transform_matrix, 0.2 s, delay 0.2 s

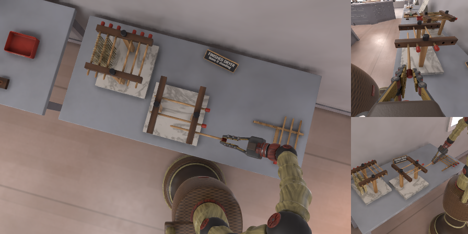R 418 -87 245, 22 76 -61, 96 -28 0, 17. Base. Camera 447 162 1412, 7 0 -100, -1 -100 0
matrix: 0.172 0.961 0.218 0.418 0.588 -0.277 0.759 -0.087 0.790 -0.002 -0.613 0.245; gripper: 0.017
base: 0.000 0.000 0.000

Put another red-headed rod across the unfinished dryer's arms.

matrix: 0.170 0.960 0.221 0.434 0.585 -0.279 0.761 -0.028 0.793 0.000 -0.610 0.245; gripper: 0.009
